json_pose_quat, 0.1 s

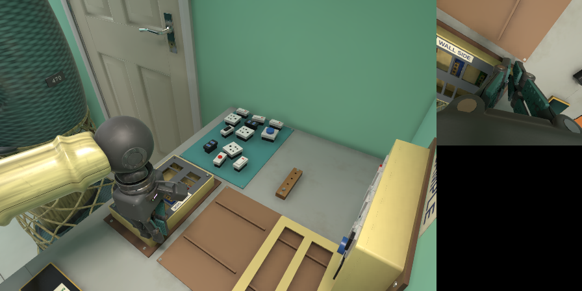R 667 -254 841, 0 0 -100, 0 -100 0, 8. Camera 924 -485 1321, -31 70 -64, 93 37 -4
{"arm": {"position": [0.667, -0.254, 0.841], "rotation": [0.002, -1.000, -0.002, 0.002], "gripper": 0.008}}

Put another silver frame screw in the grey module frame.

{"arm": {"position": [0.664, -0.262, 0.840], "rotation": [-0.001, -0.974, 0.227, -0.002], "gripper": 0.000}}
